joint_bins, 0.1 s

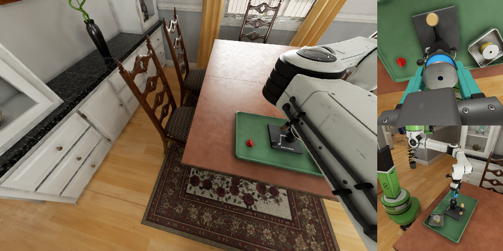R joints 2 84 91 71 -85 -87 -51, 767 -372 240, 0 1 -100, -38 -93 0, 55. Torso joints 478. Base. Camera 515 185 632, 58 -8 -81, -13 -99 0

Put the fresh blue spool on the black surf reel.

128 127 128 128 129 129 128 124 128 128 128 128
